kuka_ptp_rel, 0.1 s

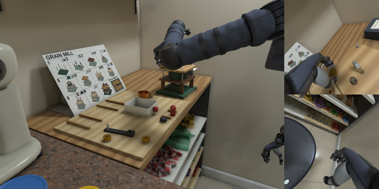R joints -24 11 -7 50 26 -10 -14, 96 -290 488, -37 0 -93, 93 0 -37, 60, tips 15 9 125, 21 84 126, 4 85 125, -12 85 122, -28 87 109. L joints 62 35 -59 100 40 -84 51, 608 148 1069, 0 0 -100, -100 2 0, 23, tips 16 -28 124, 24 -66 125, 6 -66 124, -10 -41 57, -22 -41 52. Torso joints 800. Camera -155 956 1308, 71 -61 -35, -65 -76 -1

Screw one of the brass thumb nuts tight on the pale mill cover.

R: PTP_REL {A1 -0.07, A2 -0.02, A3 0.09, A4 0.16, A5 -0.08, A6 -0.11, A7 0.01}
R: GRIP(60.1)
L: PTP_REL {A1 0.50, A2 -3.79, A3 -0.19, A4 -2.62, A5 -3.46, A6 -7.89, A7 9.37}
L: GRIP(6.6)
L: SET_thumb({thumb_x 0.8, thumb_y -7.5, thumb_z -1.8})
L: SET_index({index_x -0.7, index_y 3.8, index_z -0.8})
L: SET_middle({middle_x 0.0, middle_y 4.5, middle_z -0.9})
L: SET_ring({ring_x 0.0, ring_y -1.0, ring_z -2.0})
L: SET_little({little_x 0.0, little_y 0.0, little_z -2.0})
